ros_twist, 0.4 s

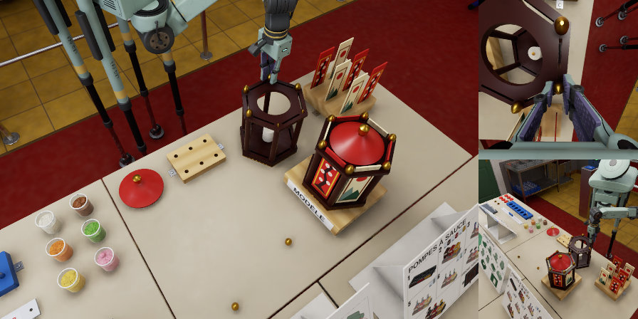R 674 34 218, 1 0 -100, -95 32 -1, 17. Base. Camera 1018 -648 902, -30 46 -84, 82 57 2

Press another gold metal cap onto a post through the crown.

twist: {linear: {x: 0.000, y: 0.002, z: -0.011}, angular: {x: 0.00, y: 0.00, z: 0.00}}
gripper: {position: 0.000}
cmd_vel: {linear: {x: 0.000, y: 0.000}, angular: {z: 0.000}}
